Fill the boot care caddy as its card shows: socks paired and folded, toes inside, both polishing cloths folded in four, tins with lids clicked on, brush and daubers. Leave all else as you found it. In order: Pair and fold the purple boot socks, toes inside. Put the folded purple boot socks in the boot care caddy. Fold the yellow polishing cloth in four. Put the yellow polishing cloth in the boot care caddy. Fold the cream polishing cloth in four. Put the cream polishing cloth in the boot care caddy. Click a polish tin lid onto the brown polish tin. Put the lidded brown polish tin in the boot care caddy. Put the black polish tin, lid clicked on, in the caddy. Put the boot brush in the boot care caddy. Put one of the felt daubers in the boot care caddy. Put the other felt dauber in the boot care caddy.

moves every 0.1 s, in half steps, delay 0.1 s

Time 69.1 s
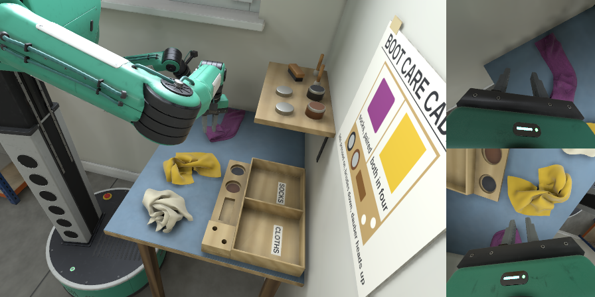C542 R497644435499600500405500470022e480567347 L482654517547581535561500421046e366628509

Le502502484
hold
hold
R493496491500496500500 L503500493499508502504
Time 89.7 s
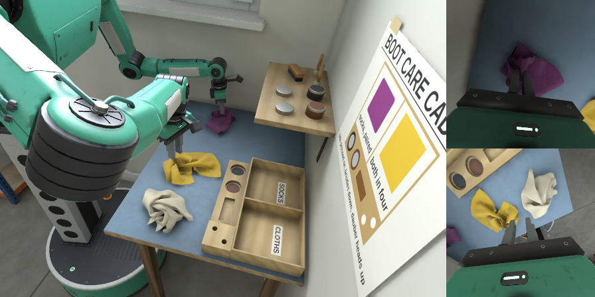C542 R474637393499600499446499416022e464553306 L511672505517599500502500400007e410628520

L491488484
L492492482501502503500
L490498481500504506500
L489500479498506510500
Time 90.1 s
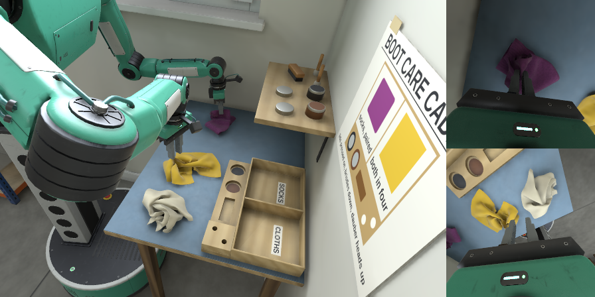C542 R474637393499600500446499416022e464553306 L509670502516599500501500400007e409629519

L489502479500506511500
L492502482501506509500
L492504486501504509500
L493512491
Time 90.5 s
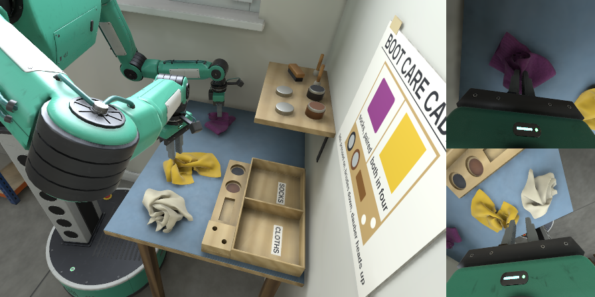C542 R474637393499600500446499416022e464553306 L508671498509600500497500400007e412628517

L494518493499502502500
L496520499
L500516506
L504512512
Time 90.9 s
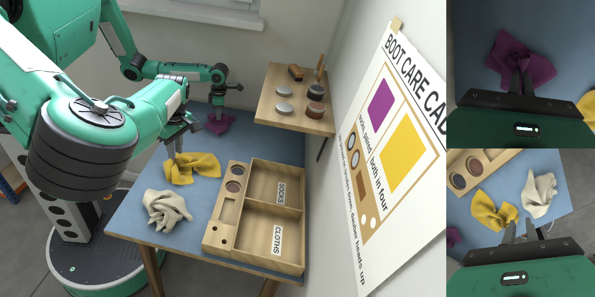C542 R474637393499600500446499416022e464553306 L507675496506600499495500400007e412629516

L506508517
L508504520
L508502520
L508502520
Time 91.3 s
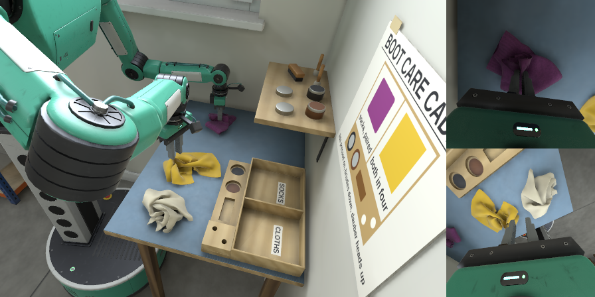C542 R474637393499600500446499416022e464553306 L508677500506600499495500400007e413628518

L508500520
L508500520
L508500520
L506500519
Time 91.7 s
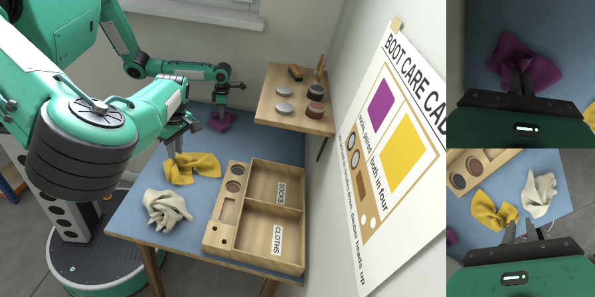C542 R474637393499600500446499416022e464553306 L511677504506600499495500400007e415627520

L506500519
L505500515
L503500510
L500500504
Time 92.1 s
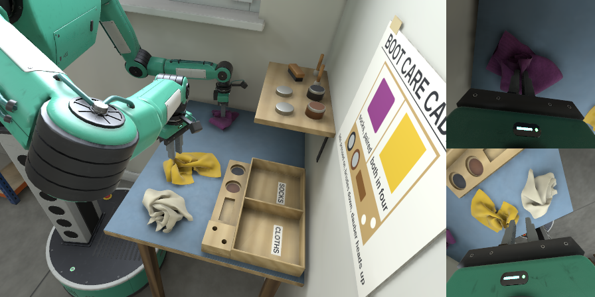C542 R474637393499600500446499416022e464553306 L512678508506600499495500400007e416626521

hold
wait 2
L501484498501502498500
L504470495501506498500
L505458491500510500500
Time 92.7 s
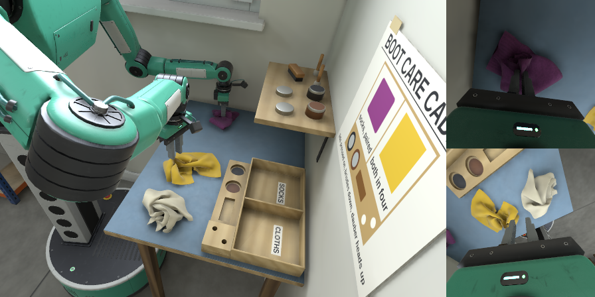C542 R474637393499600500446499416022e464553306 L512677508506600499495500400007e416626522

L503452486500512500500
L499456485499514502500
L495460485499518502500
L489462483499520502500
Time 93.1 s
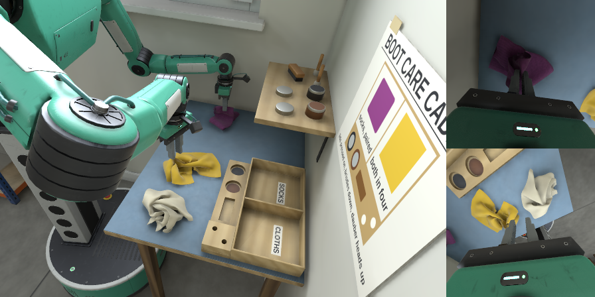C542 R474637393499600499446499416022e464553306 L513668506507600499487500401007e419625523

L484466479501520503500
L483468477501520503500
L481472476501522503500
L477480475501522503500
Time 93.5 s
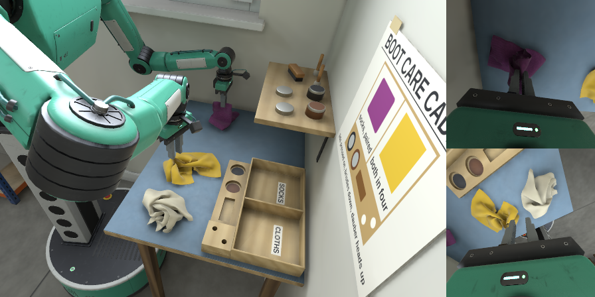C542 R474637393499600499446499416022e464553306 L511660501505600499470500404007e420624525

L477486475499522502500
L476490472499522504500
L476492468501522503500
L473494464501522503500
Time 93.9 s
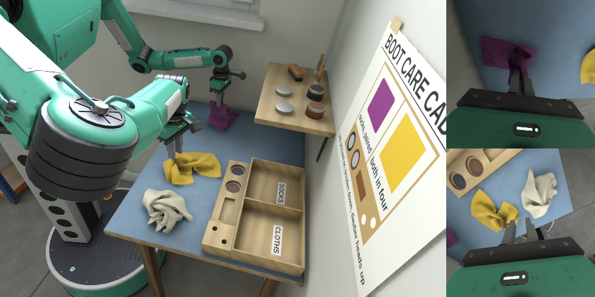C542 R474637393499600499446499416022e464553306 L506657495502600498454500411007e419624527

L471494464501520503500
L472496462501520503500
L472498462501522503500
L471502464501522503500
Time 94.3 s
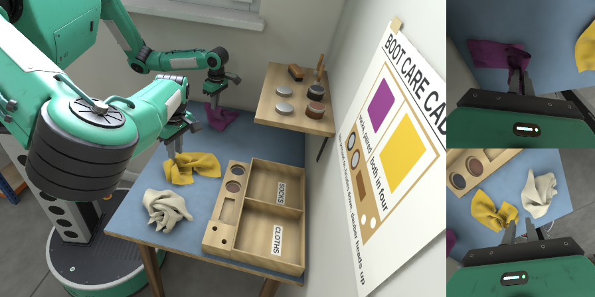C542 R474637393499600499446499416022e464553306 L500656487501600499441500419007e418624526

L473506464499522502500
L473512464500522500500
L473518464500522500500
L471522464500522500500
